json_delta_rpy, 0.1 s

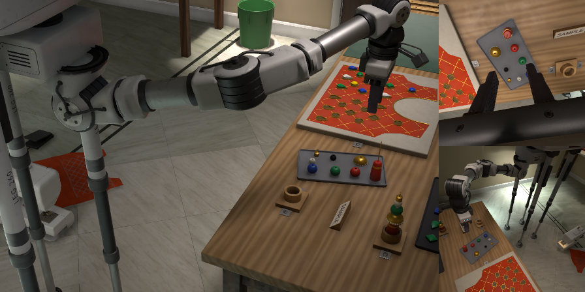R 803 335 219, 0 0 -100, 0 -100 0, 42. Camera 977 -890 907, -35 75 -56, 91 42 0

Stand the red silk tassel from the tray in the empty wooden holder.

{"arm": {"position": {"x": 6.6, "y": -0.2, "z": -7.1}}}
